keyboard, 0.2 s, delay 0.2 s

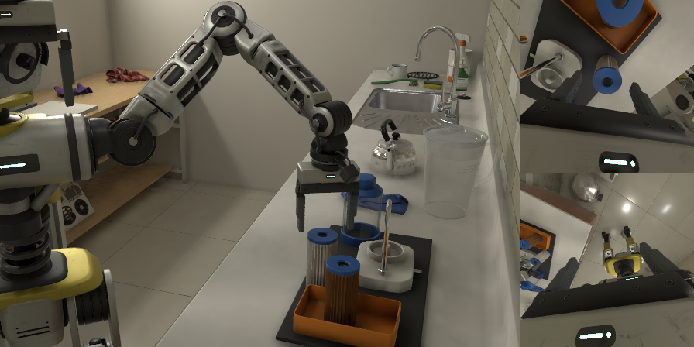R -306 170 699, 0 100 0, -93 0 -36, 110. L 127 483 987, 0 100 -1, -100 0 -10, 86. Base. Camera 647, 0 36 93, 100 0 0

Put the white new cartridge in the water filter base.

L> w1
